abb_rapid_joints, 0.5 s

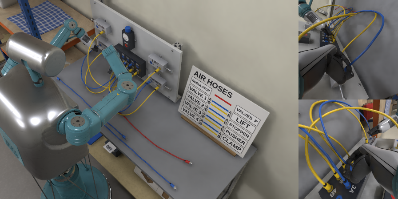R joints 87 -4 -84 67 53 -64 -29, 591 94 136, 58 -31 -75, 7 94 -34, 0, tips 17 37 106, 19 54 108, 6 45 63. L joints 45 32 -2 79 62 -92 -92, 583 357 110, 44 12 -89, -8 99 10, 0, tips 16 -35 107, 19 -50 108, 7 -45 63. Torso joints 300. Base. Camera -196 -887 1337, 46 45 -77, 70 -72 0
T_ROB_R: MoveAbsJ [86.6,-3.6,-84.2,67.1,53.5,-63.7,-28.6], vmax, fine, tool0;
T_ROB_R: g_MoveTo 0.0;
T_ROB_R: Set_thumb [17.4,36.6,106.5];
T_ROB_R: Set_index [18.8,53.8,108.4];
T_ROB_R: Set_middle [6.2,45.2,62.9];
T_ROB_L: MoveAbsJ [45.4,32.2,-1.6,78.8,61.9,-92.3,-92.1], vmax, fine, tool0;
T_ROB_L: g_MoveTo 0.0;
T_ROB_L: Set_thumb [16.5,-34.7,106.8];
T_ROB_L: Set_index [19.2,-50.2,108.4];
T_ROB_L: Set_middle [6.7,-45.4,62.5];
Set_torso [300.2];
Set_base [0.0,0.0,0.0];

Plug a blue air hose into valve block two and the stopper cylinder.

T_ROB_R: MoveAbsJ [88.7,-4.2,-86.6,64.6,56.7,-61.4,-29.2], vmax, fine, tool0;
T_ROB_R: Set_thumb [17.8,42.5,103.5];
T_ROB_R: Set_index [19.5,48.5,105.4];
T_ROB_R: Set_middle [6.2,45.2,63.1];
T_ROB_L: MoveAbsJ [47.5,31.6,-2.7,75.8,61.3,-91.7,-93.1], vmax, fine, tool0;
T_ROB_L: g_MoveTo 0.3;
T_ROB_L: Set_thumb [18.3,-40.8,103.9];
T_ROB_L: Set_index [20.8,-43.6,104.5];
